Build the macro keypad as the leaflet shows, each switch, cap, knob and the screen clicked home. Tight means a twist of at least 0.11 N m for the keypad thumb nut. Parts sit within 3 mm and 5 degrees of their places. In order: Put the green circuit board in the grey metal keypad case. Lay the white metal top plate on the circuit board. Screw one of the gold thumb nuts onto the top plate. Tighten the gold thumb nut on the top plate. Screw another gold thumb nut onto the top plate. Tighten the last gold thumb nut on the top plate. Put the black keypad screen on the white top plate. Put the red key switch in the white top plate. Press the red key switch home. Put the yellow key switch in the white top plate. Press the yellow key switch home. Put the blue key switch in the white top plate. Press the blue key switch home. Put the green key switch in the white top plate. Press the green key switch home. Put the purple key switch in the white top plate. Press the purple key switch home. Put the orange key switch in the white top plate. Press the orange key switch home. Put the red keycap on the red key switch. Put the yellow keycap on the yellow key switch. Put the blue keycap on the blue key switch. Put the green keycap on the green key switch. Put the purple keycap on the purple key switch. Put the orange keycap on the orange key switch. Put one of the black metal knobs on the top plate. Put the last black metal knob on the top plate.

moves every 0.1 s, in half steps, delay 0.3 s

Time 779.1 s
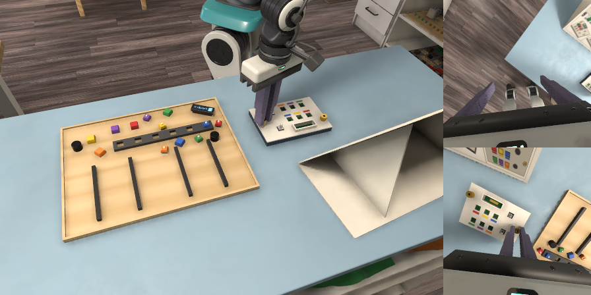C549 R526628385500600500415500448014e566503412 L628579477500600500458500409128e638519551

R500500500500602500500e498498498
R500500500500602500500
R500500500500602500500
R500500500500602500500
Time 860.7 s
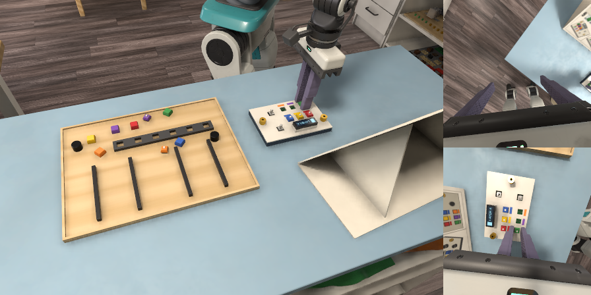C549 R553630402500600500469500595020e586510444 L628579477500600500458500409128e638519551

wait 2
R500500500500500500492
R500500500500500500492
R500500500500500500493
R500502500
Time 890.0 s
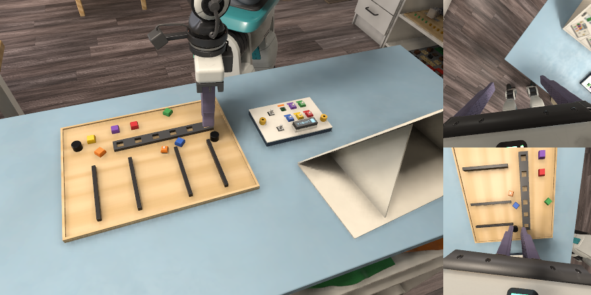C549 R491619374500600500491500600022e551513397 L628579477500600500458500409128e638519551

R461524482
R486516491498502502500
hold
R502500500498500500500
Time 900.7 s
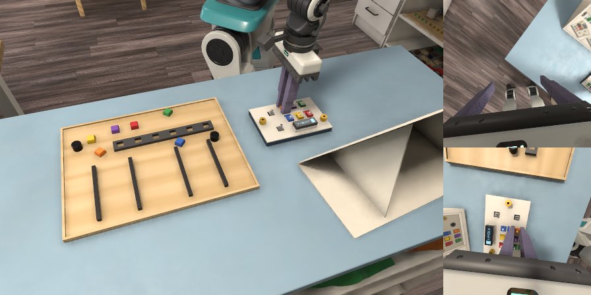C549 R540630398500600500469501595015e584513434 L628579477500600500458500409128e638519551

R500496500
R500492500
hold
hold
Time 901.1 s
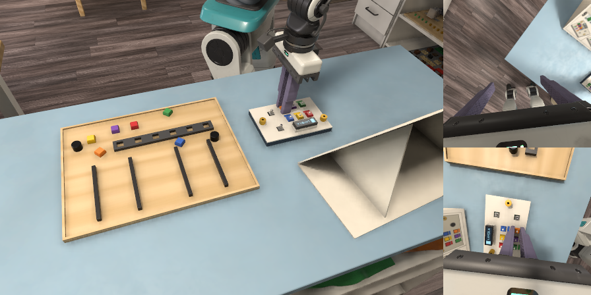C549 R540630398500600500469500595015e584513434 L628580477500600500458500409128e638520551

R500498500
hold
hold
hold
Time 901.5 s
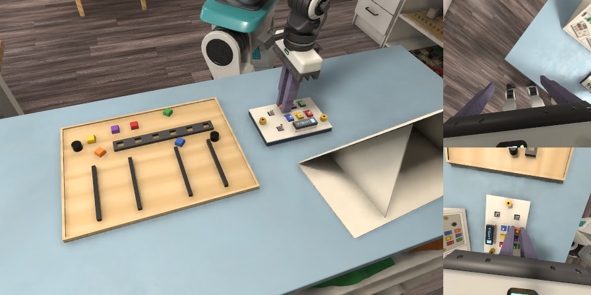C549 R540629398500600500469500595015e584512434 L628579477500600500458500409128e638519551

R500492500
R500484500
hold
hold
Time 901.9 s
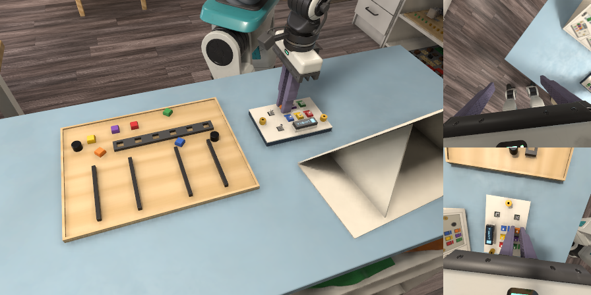C549 R540629398500600500469500595015e584512434 L628579477500600500458500409128e638519551

R500500500
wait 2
R500502500
R500506500
R500510500
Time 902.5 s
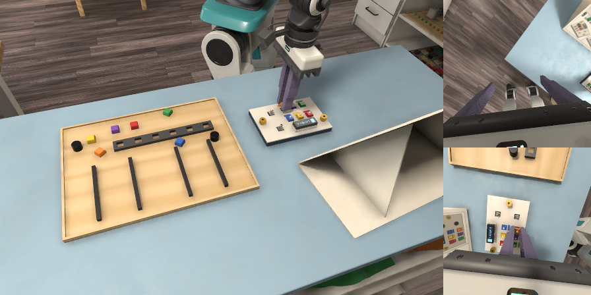C549 R540627398500600500469500595015e583511435 L628579477500600500458500409128e638519551

R500510500
R500510500
R500508500
hold
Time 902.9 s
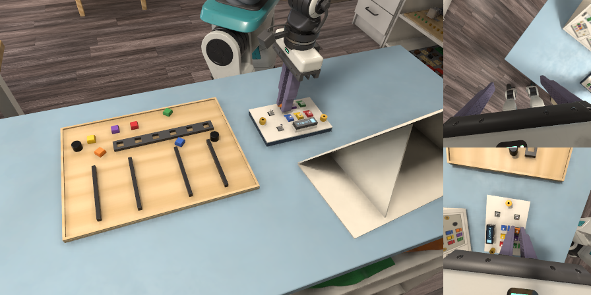C549 R540629398500600500469500595015e584511434 L628579477500600500458500409128e638519551

R500502500
hold
hold
R500502500500500500510
R500502500500500500505
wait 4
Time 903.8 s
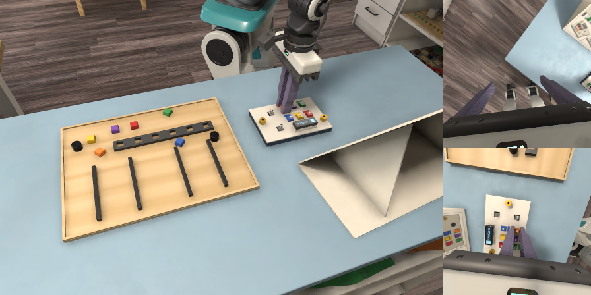C549 R540630398500600500469500595015e584513434 L628579477500600500458500409128e638519551

hold
R500504500
hold
hold
R500506500
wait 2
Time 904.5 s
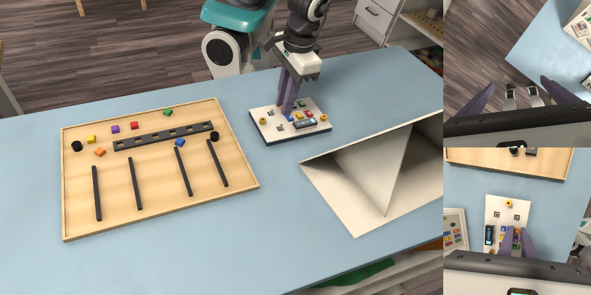C549 R540630398500600500469500595020e584513434 L628579477500600500458500409128e638519551

R500502500
R500498500
hold
R500498500
R500498500500500500497
hold
R500500500
hold
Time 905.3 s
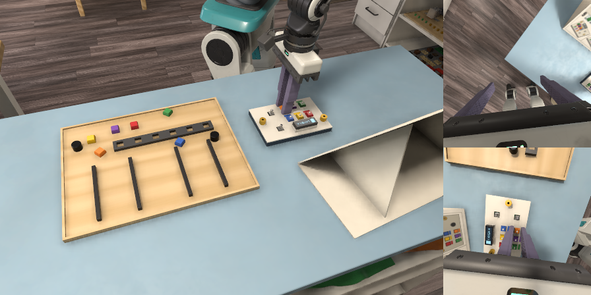C549 R540630398500600500469500595020e584513434 L628579477500600500458500409128e638519551

hold
R500500500500500500497
hold
hold
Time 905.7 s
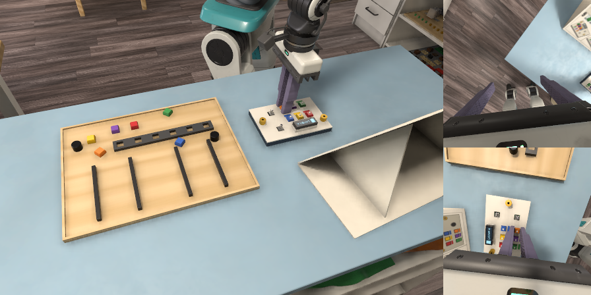C549 R540630398500600500469500595016e584513434 L628579477500600500458500409128e638519551

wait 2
R500500500500500500492
R500500500500500500492
R500502500500500500493
hold
R500508500e496500493
R500516500
R500520500
R500524500
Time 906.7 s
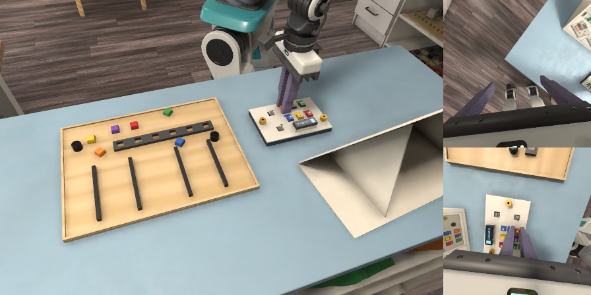C549 R540630398500600500469500595015e584513434 L628579477500600500458500409128e638519551

R500524500
R500522500
R500508500
R500496500
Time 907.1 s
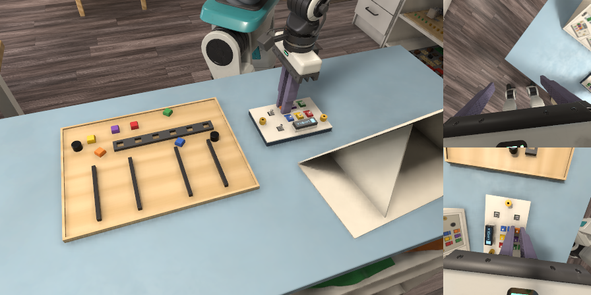C549 R540630398500600499469501595015e583512433 L628579477500600500458500409128e638519551

R500492500
hold
hold
R500496500
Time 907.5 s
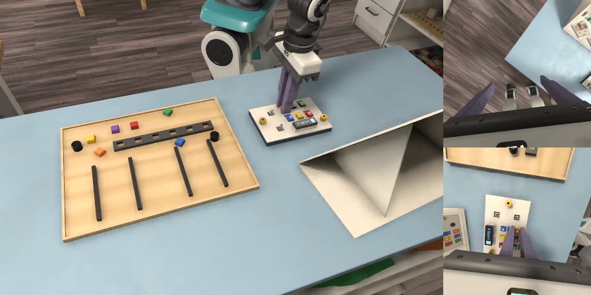C549 R540630398500600500469500595015e583512434 L628580477500600500458500409128e638520551

R500502500
hold
hold
hold
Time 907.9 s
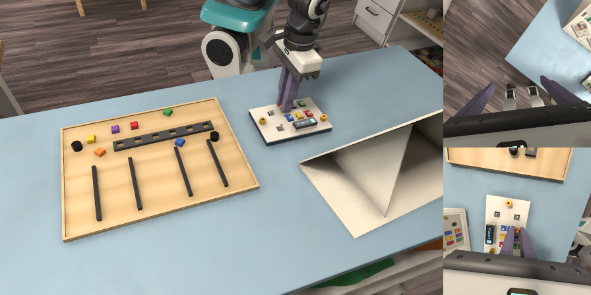C549 R540629398500600500469500595015e583512434 L628579477500600500458500409128e638519551

R500492500
R500484500
hold
hold
hold
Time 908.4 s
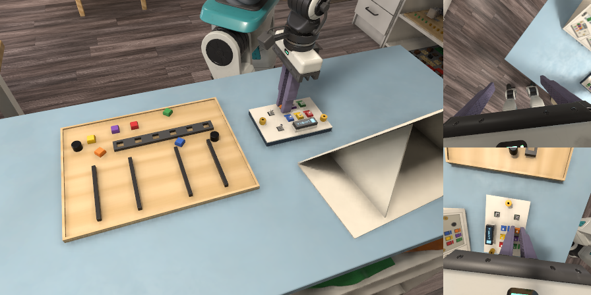C549 R540629398500600500469500595015e583511434 L628579477500600500458500409128e638519551

R500500500
hold
R500502500
R500504500
R500506500
R500508500
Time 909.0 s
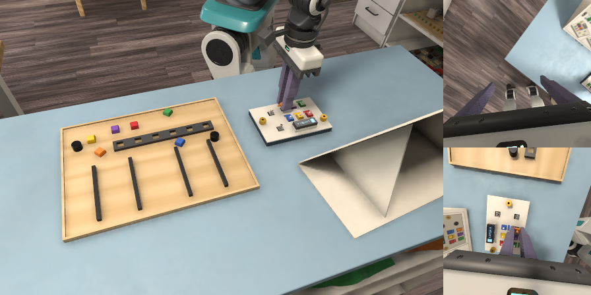C549 R540627398500600500469500595015e583510435 L628579477500600500458500409128e638519551

R500510500
R500510500
R500508500
hold
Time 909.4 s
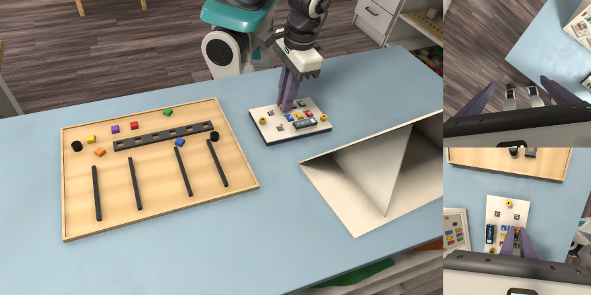C549 R540629398500600500469500595015e583511434 L628579477500600500458500409128e638519551

hold
R500502500500500500510
R500502500500500500505
hold
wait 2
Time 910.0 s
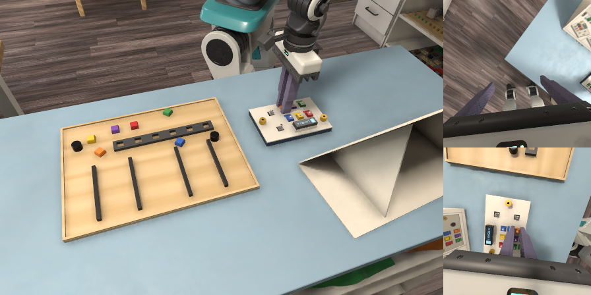C549 R540630398500600500469500595015e583512434 L628579477500600500458500409128e638519551

hold
hold
R500504500
hold
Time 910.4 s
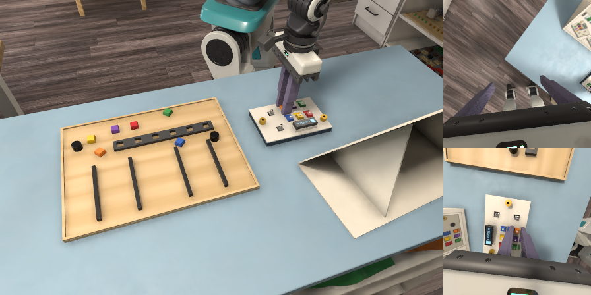C549 R540630398500600500469500595020e583512434 L628579477500600500458500409128e638520551

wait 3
R500502500
R500498500
hold
R500498500
R500498500500500500497
R500500500500500500496
R500500500
hold
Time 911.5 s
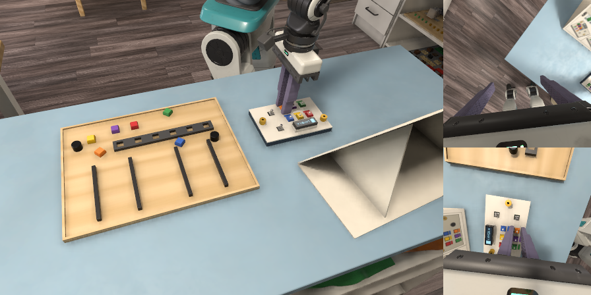C549 R540630398500600500469500595020e583512434 L628579477500600500458500409128e638520551

hold
R500500500500500500497
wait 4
R500500500500500500492
R500500500500500500492
R500500500500500500493
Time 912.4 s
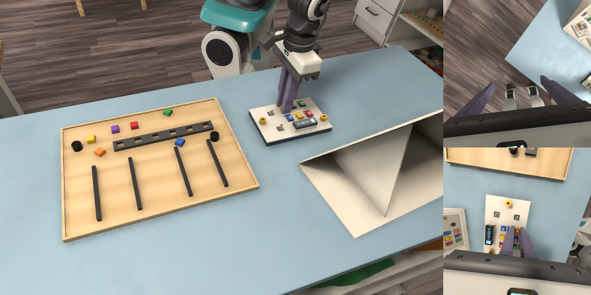C549 R540630398500600500469500595015e583512434 L628579477500600500458500409128e638519551

R500502500
R500508500
R500516500
R500522500
R500526500
R500526500
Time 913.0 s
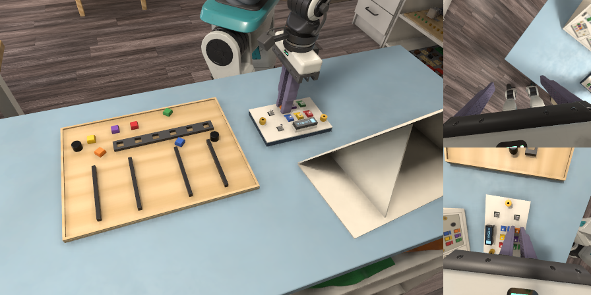C549 R540630398500600500469500595015e583512434 L628579477500600500458500409128e638519551

R500524500
R500510500
R500496500
R500492500
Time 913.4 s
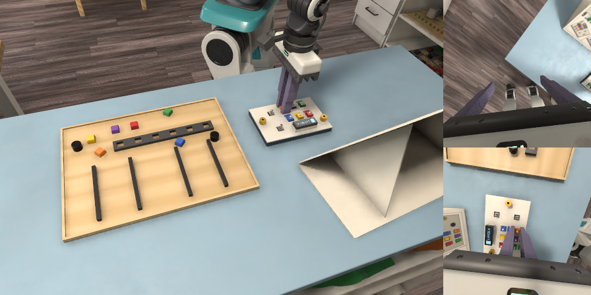C549 R540630398500600499469501595015e584513433 L628579477500600500458500409128e638519551

hold
R500494500
R500496500
R500502500
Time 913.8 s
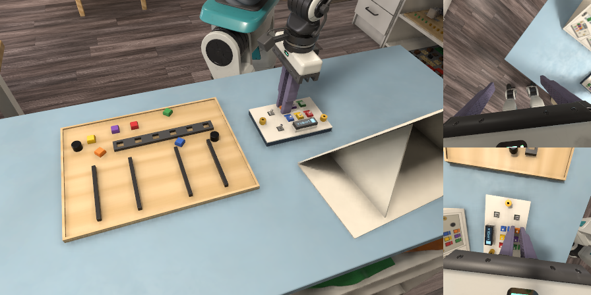C549 R540630398500600500469500595015e584513434 L628580476500600500458500409128e638520551

hold
hold
hold
R500492500
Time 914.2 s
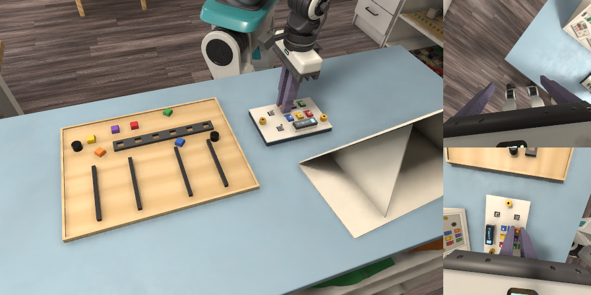C549 R540629398500600500469500595015e584512434 L628579477500600500458500409128e638519551

R500484500
R500488500
hold
hold
hold
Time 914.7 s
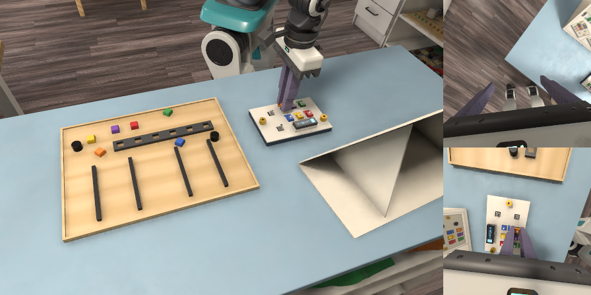C549 R540627398500600500469500595015e583511435 L628579477500600500458500409128e638519551

hold
R500502500
R500506500
R500508500
R500510500
R500510500e498502492
R500508500
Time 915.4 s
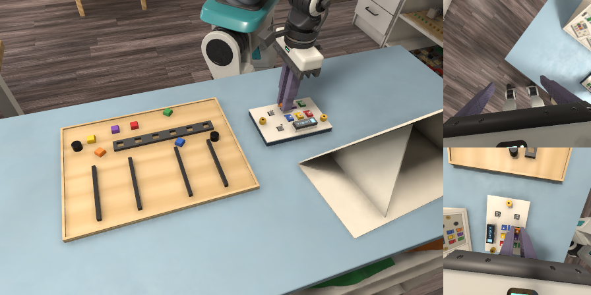C549 R540628398500600500469500595015e583511435 L628579477500600500458500409128e638519551

R500504500
R500502500
hold
hold
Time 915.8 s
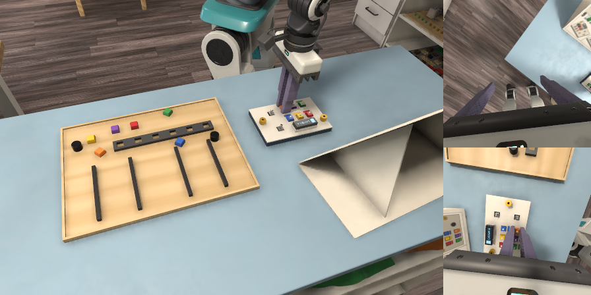C549 R540630398500600500469500595015e583512433 L628579477500600500458500409128e638519551

R500502500500500500510
R500502500500500500505
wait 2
R500502500
R500504500
hold
